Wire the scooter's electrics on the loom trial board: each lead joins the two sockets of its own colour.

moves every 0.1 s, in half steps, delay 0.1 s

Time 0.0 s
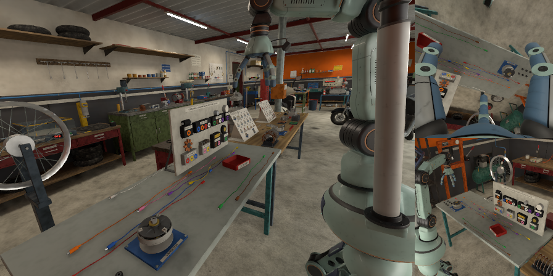C516 R545508428501600500436501423142t500418647i571541647m429541647e630462417

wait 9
R499502502t500501500i499500500m501500500
R502514515504498501500t500512500i490494500m510494500
R502530532508496500500
R501544548513496499500t500510499i491495499m509495499
R503554559515494498500t500507499i491495499m509495499
R503560565517490498500t500506500i490494500m510495500
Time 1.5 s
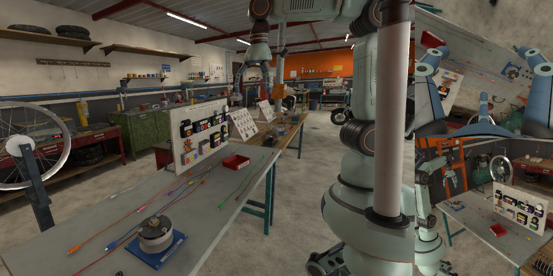C516 R546516436501600507438506422121t500431647i559534647m441534647e631462417

R504562569519488497500t500505500i490494500m510494500
R505566572520488495500t500506500i489494500m511494500
R503566571518486495500t500507500i490494500m510494500
R502560567516486494500t500508500i490494499m510494499
R502556561514486494500t500509500i490494495m510494495
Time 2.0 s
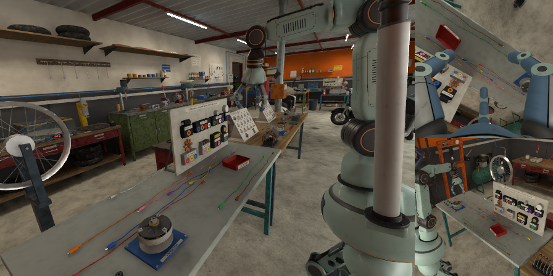C516 R547534456503597523449521417090t500442646i543525647m456525647e628462417

R503544549510488494500t500509500i490494491m510494491
R502534538507490496500t500509500i488493488m512493488
R501518519t500511495i489494491m511494491
R500506506502498499500t500512492i490494495m510494495
R500500500t500512489i491495498m509495498
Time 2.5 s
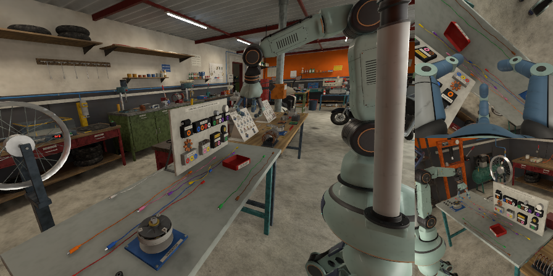C516 R548543466505596529456528415052t500458644i526515634m474515634e624463418

Rt500513490i495497499m505497499
Ri495497500m505497500
Rt500507498m504498500
Rt500505500 B501500500
Rt500505500 B507499500
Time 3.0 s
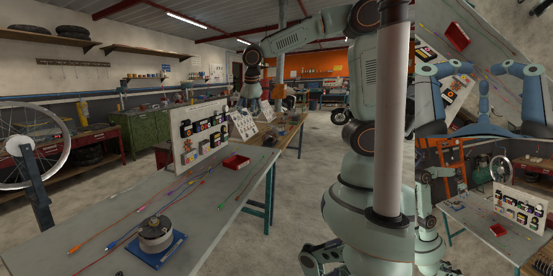C516 R548543466505595530457529415028t500474633i517510633m483510633e624463418

Rt500506500 B519496500
R496502505500500500500t500503499i497499499m502498499 B533493500
R494504509t500505497i493496495m507496496 B544491500
Rt500501499i498499499m502499499 B553490500
Rt500501501i502501501m498501501 B558489500
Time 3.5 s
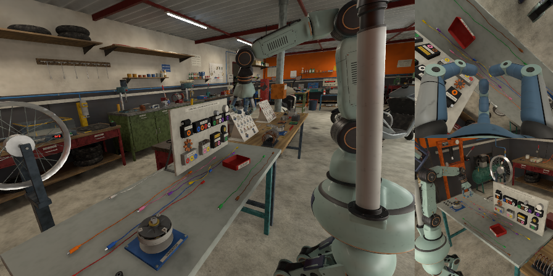C516 R538543479505595530457529415017t500481631i513508630m487507631e613463433

B560488500
B557489501
B553490501
B545491500
B533493500
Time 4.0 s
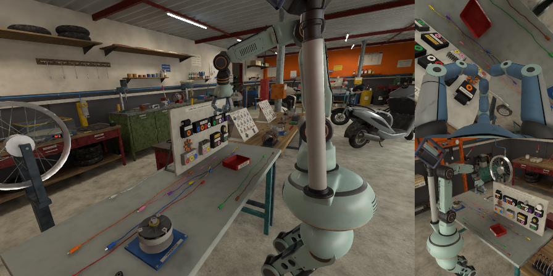C516 R517543504505595530457529414021t500481633i516509632m484509632e593463457

B522496500
hold
hold
hold
hold
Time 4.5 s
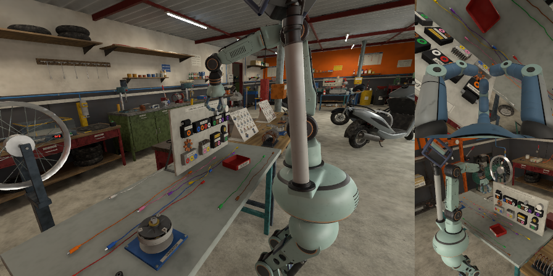C516 R513543509505595530457529415021t500481633i516509632m484509632e590463461

hold
hold
hold
hold
hold
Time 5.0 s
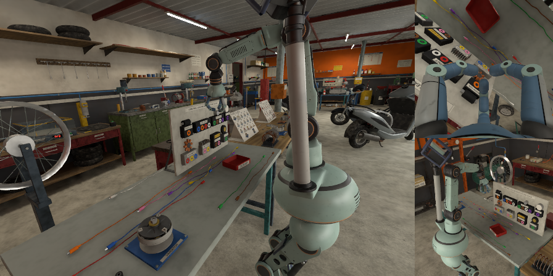C516 R513543509505595530457529415021t500481633i516509632m484509632e590463461

hold
R500504500
R501516498e500514500
R502530499e500532500
R502540499e502546501
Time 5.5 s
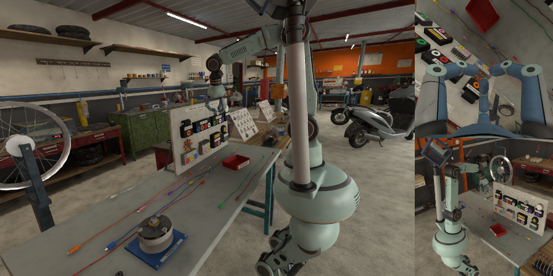C516 R513546509505595530457529414021t500481633i516509632m484509632e590466462

R502544499500500500500e499548502
R500548500e499546502
R498544501e499542502
R498540501e500540500
R500534500e502540501
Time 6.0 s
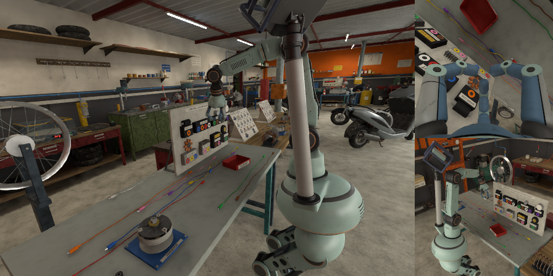C516 R513558509505595529457529414021t500481633i516509632m484509632e590478462

R500538500e502542501
R499542502e499542502
R499540502e499540502
R499542502e499538502
R500538500e501538502
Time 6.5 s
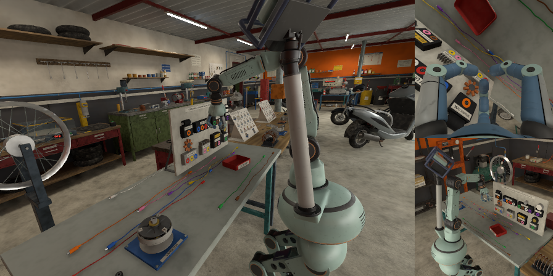C516 R513569509505595530457529414021t500481633i516509632m484509632e590490462

R500538500e501540502
R500534500e504540501
R500524500e504536501
R500510500
hold
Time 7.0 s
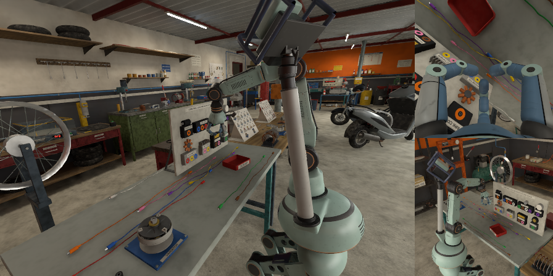C516 R513578509505595530457529414021t500481633i516509632m484509632e590499463

hold
R500502500
hold
R499502502
R501516513502496499500
R505534526505492495500
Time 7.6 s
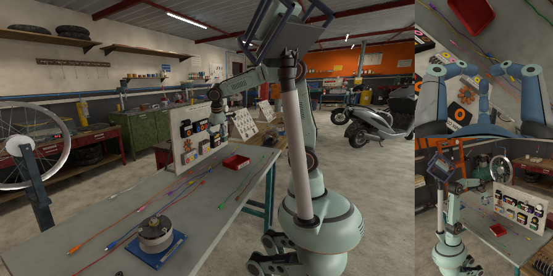C516 R513579510505595530458530414021t500481633i516509632m484509632e590499463

R508552539506488491500
R507564552507484489500
R507572558505482489500
R506574562505482489500
R506576562505480489500
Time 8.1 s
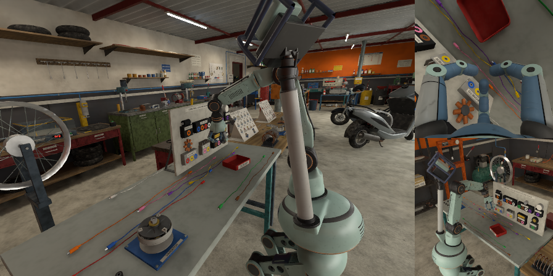C516 R515596524509593536474537411021t500481633i516509632m484509632e580501467

R504578563505480489500
R497576563505480489500
R491574564503480490500
R485574564502482492500
R476572566502484494500
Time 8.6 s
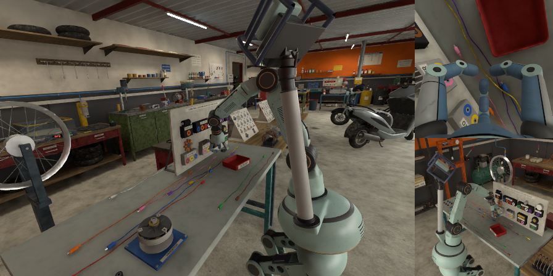C516 R514615540512591539493540409021t500481633i516509632m484509632e566509478

R463562558503488497500
R455552552502492499500
R456538540
R462526527
R478512513
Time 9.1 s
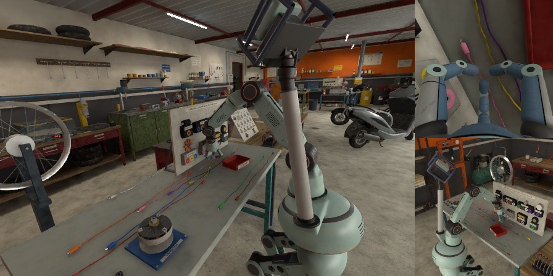C516 R504630554511591541501541409021t500481633i516509632m484509632e553521488

R493504504
hold
hold
R503508497
R507516496
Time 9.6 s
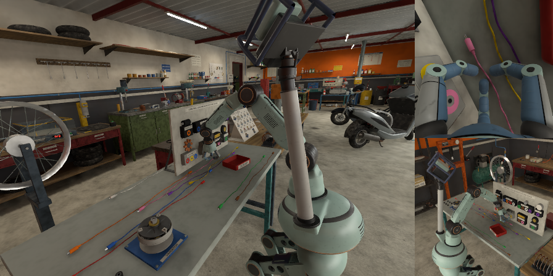C516 R502631555511590541501541409021t500481633i516509632m484509632e553521489

R505518497
R502514499
hold
hold
hold
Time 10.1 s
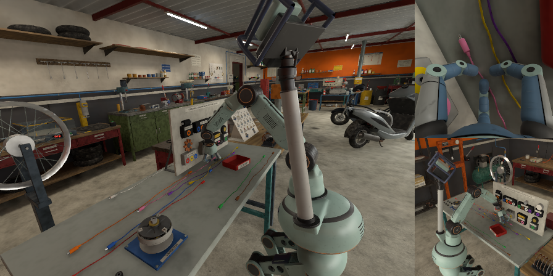C516 R503634554510590541501542409021t500481633i516509632m484509632e552522489

R500504500
R500508500
R500510500
R500512500
R500512500
R500510500
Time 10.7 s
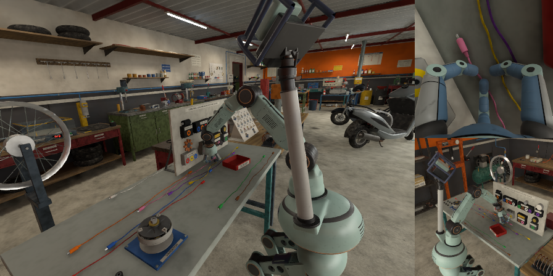C516 R503637554511590541501541409021t500481633i516509632m484509632e551523490

R502510501
R500500500m499501501
hold
hold
Rm499502501
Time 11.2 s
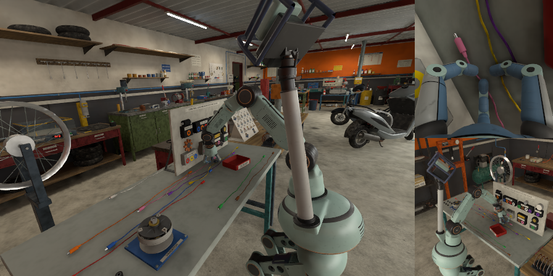C516 R503637554510591541501541409021t500481633i516509632m484509632e551523490

hold
hold
R502502501
R500502500501498498500m498502502
R498502491
R495504482
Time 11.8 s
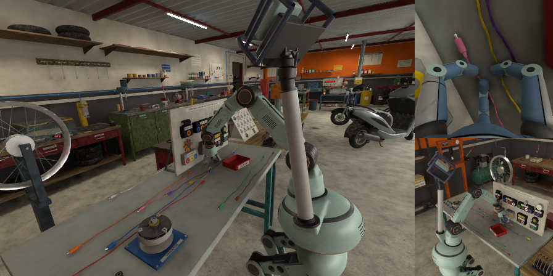C516 R503637554511590542502542409021t500481633i516509632m484508632e551523490

R491502473
R490502468m498504502
R489504466
R489504464
R489502464m498505501
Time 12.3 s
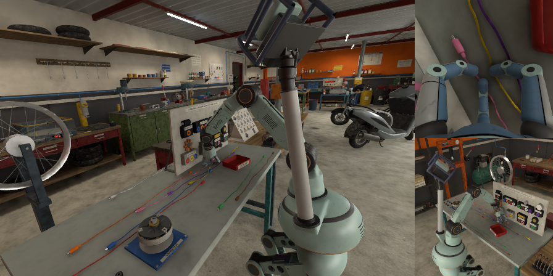C516 R501637546510590542502542409021t500481633i516509632m484508632e550522487

R491502466m498505502
R491502471m498505502
R492502477m498505502
R494494486
R498482493m498505502
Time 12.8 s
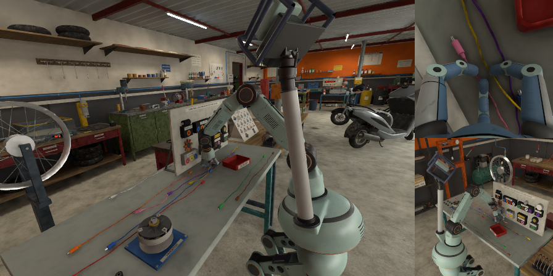C516 R499636539511590542502542409022t500481633i516509632m484510633e550521484

R501468498
R500462500m500499499
R500474500m501497499
R500490500m501497499
hold
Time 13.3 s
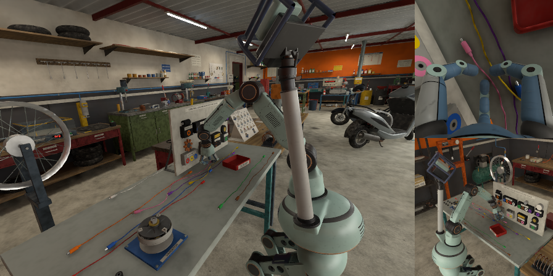C516 R499630539511590542502542409022t500481633i516509632m483510633e553518482

hold
R503496505506506502500
R505490512515512504500
R506486516521516506500
R506484516523518508500
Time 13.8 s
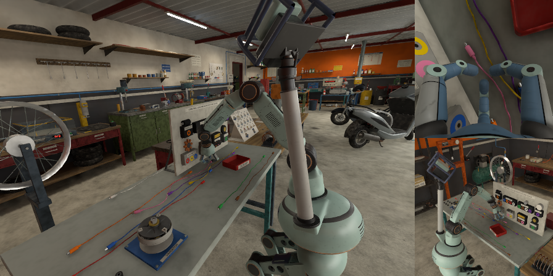C516 R500628541512586549494550414022t500481633i516509632m483510633e553518481

R506484516523516508500
R505488512517510507500
R502494507509506505500
R501498502
hold
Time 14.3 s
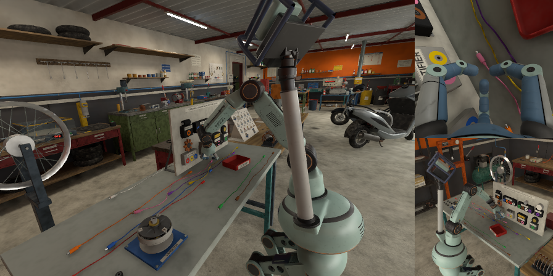C516 R501625544512580558484560421022t500481633i516509632m483510633e553517480

hold
R499512510502500501500
R498522522
R497524526
R498524524
R496524524500502500500
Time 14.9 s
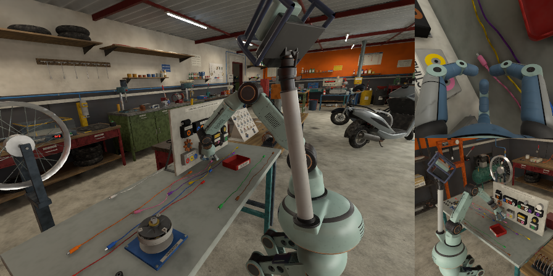C516 R500629549512580559484560422022t500481633i516509632m483510633e550520483

R496524524
R498524516502500501500
R501524504
R501518498
R498512499
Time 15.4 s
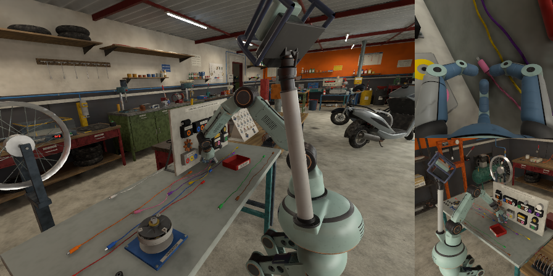C516 R500636552512579559483561422022t500481633i516509632m483510633e547524486

R500506500
hold
R500502500
hold
Rt500505500i496499501m505497500
hold
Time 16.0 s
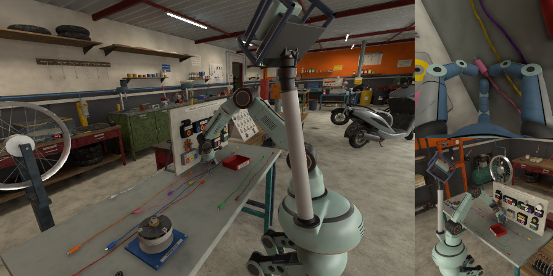C516 R500637552512580559483561422021t500481633i516508632m483510633e546525486

R500504500t500504500i496498501m505497500
Rt500504500i495498500m505497499
R499504502498500499500t500504500i495498500m505497500
R499504502t500504500i495499500m505497500
R499504502t500499500i499501500m504497500
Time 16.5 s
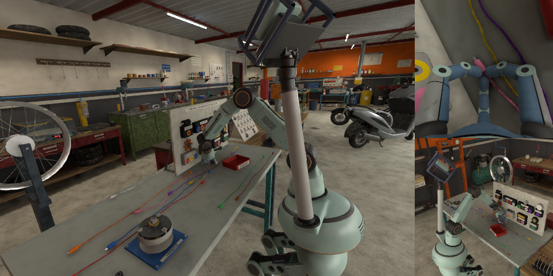C516 R500637552513580559483560422007t500488633i511505633m491505633e546525487

Rt500503498i495498497m504498497
Rt500504498i494498496m505497496
Rt500505498i493498496m505498495
Ri493497496m506497495
R500500500t500504498i492497495m507497494
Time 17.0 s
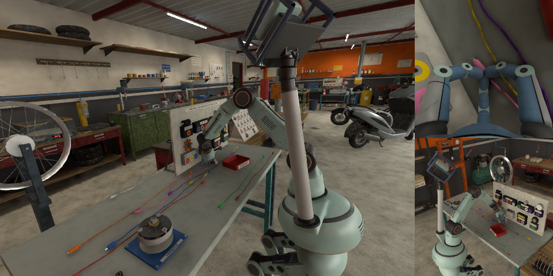C516 R500637552513580559483560422004t500491631i510505633m492504633e546525487

R500496500
R499486502t500503499i491496494m508496494
R500476500
R500468500
R500464500t500503499m509497494
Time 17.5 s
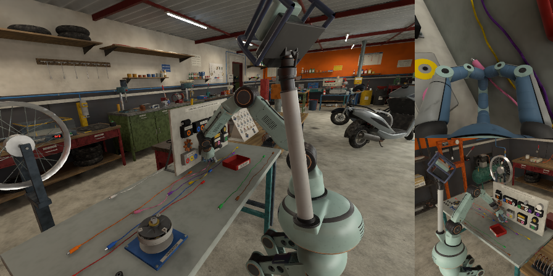C516 R500632552513580559483560422002t500493630i509503633m492503633e548523485

R500476500
hold
hold
hold
R518488488
R535476476
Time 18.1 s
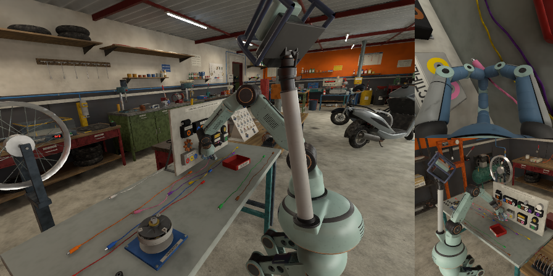C516 R502628551513580559483560422001t500493630i509504633m492503633e551520484

R545466471498490501500
R547464471495478503500
R536472481495472505500
R521480491494468507500t500503498i490496493m510496493
R507488498494466507500i491496494m509496494
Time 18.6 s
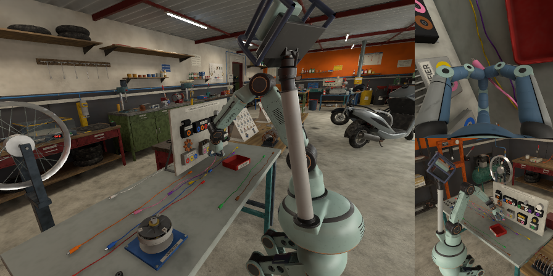C516 R510620546495583556500556417001t500493630i509503633m492503633e566509477

R504490501496466507500
R499492504497466510500
R496494505498464508500
R496496507500464508500
R494496507502466509500
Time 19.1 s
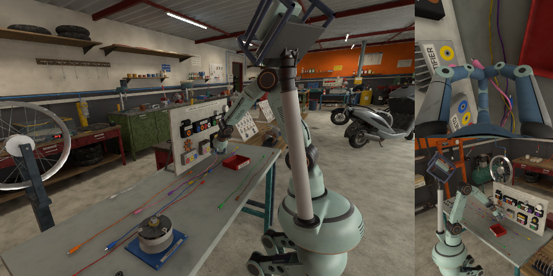C516 R509619546473583550521555419001t500493630i509503633m492503633e574505476

R492498508502466509500
R491500510504464509500
R491500510504466509500
R489498509506466510500
R489498511506466510500
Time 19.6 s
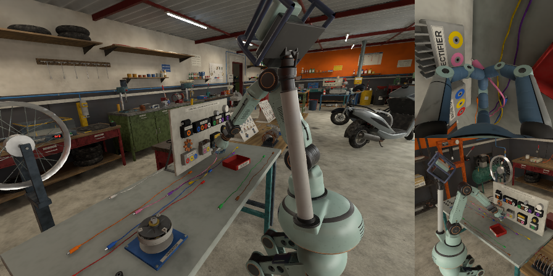C516 R506618548451578540541560431001t500493630i509503633m492503633e575505478

R489500511507466512500
R489502511507468512500
R491500510508472510500
R492500508506478510500
R494500507504484507500
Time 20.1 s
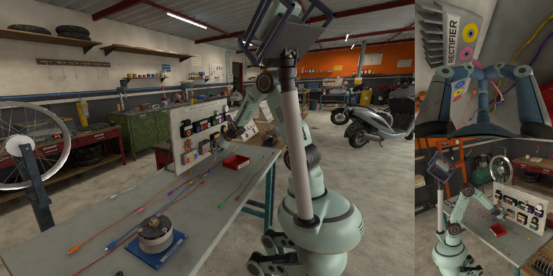C516 R503618550434570528551569448001t500493630i509503633m492503633e574508485

R497500503503490505500
hold
hold
hold
hold
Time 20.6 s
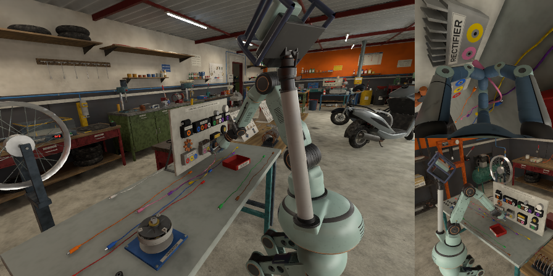C516 R502618551432568526551570451001t500493630i509503633m492503633e574509486

R496502501500498500500
R493502504499496498500
R490504506499496496500
R490504506499494496500
R492504506
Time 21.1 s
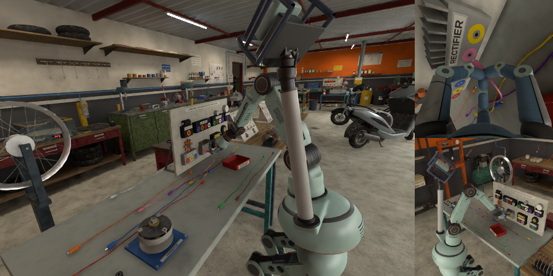C516 R500619552432570523555569453001t500493630i509503633m492503633e573510487

R492502508499498498500
R492500506
R490500506
R490500506
R490500508
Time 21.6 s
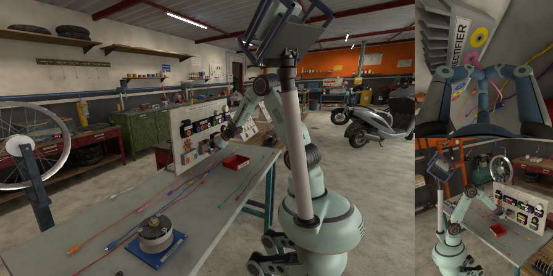C516 R498620553433571522556568453001t500493630i509504633m492503633e572511489

R488498507t500504498i490496492m510495492
R485500508i489495492m511494491
R485500510t500505497i488494491m512493490
R483500510t500504498
R480500511
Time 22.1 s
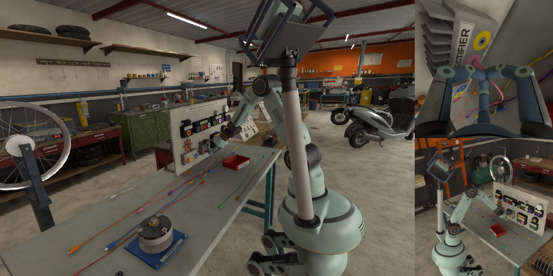C516 R497619554433571522556568452001t500495629i509506633m491505633e571512490

R480502511
R478502513
R475502514
R471502515
R469504516
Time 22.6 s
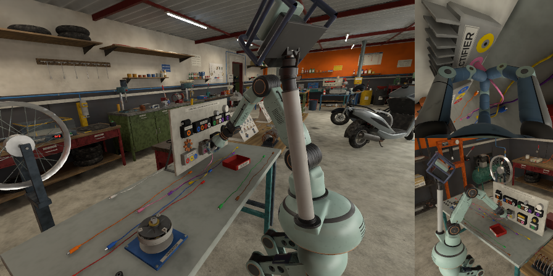C516 R496619555433571522556568452002t500497628i509508631m491508632e570512490

R495504503500500500500t500501500i489491494m512491493
R498506501t500497502i492492497m509492496
Rt500498501i494494497m508494496
Ri493495496
Rt500500501i492495496m509495495
